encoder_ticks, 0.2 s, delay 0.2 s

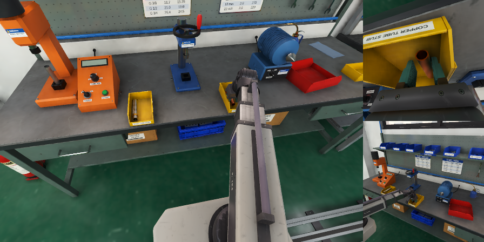R joints 23 72 72 7 -71 -20, 615 -215 23, 34 -3 -94, 7 100 0, 36. Torso joints 525. Base. Camera 31 156 602, 64 -11 -76, -18 -98 0
2307,72,72,2124,1241,1819,36,525,0,0,2048

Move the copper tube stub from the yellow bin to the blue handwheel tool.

2307,72,72,2124,1241,1819,0,525,0,0,2048
